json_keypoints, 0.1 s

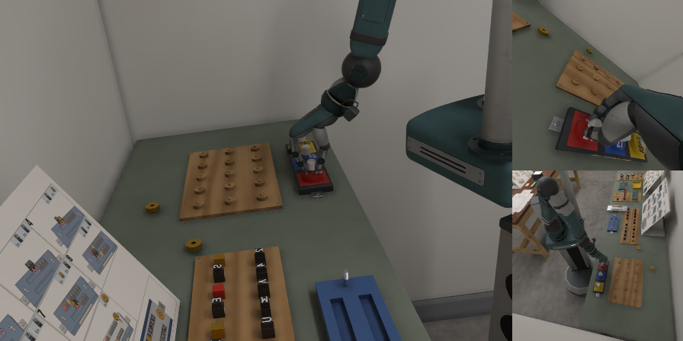R 310 307 50, 1 0 -100, 66 75 0, 12, tips 16 29 124, 20 55 125, 4 57 124. Base. Camera -567 743 508, 85 -30 -42, -38 -92 -11
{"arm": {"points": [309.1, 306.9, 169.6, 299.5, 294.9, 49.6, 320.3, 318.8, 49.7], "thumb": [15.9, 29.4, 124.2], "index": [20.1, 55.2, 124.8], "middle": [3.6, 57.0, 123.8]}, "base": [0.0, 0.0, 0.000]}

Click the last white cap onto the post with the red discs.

{"arm": {"points": [309.3, 306.1, 170.5, 303.1, 298.0, 50.5, 316.2, 313.0, 50.5], "thumb": [17.9, 57.5, 113.2], "index": [19.5, 38.6, 117.2], "middle": [4.1, 50.8, 121.6]}, "base": [0.1, 0.0, 0.000]}
